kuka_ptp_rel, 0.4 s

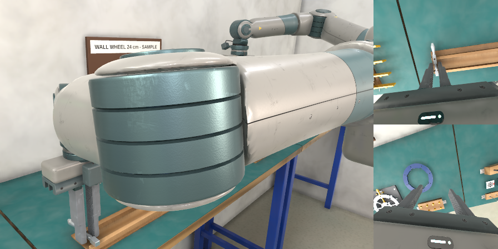R joints 111 35 -107 101 -74 82 -97, 607 -176 958, 0 0 -100, -36 -93 0, 87. L joints 105 90 -115 111 86 -81 25, 427 577 808, 0 0 -100, 5 -100 0, 16. Torso joints 616. Base. Camera -37 809 1186, 65 -71 -29, -73 -68 4

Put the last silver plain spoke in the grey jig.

L: PTP_REL {A1 -0.10, A2 -0.07, A3 0.05, A4 -0.14, A5 0.11, A6 -0.03, A7 -0.60}
L: GRIP(0.0)
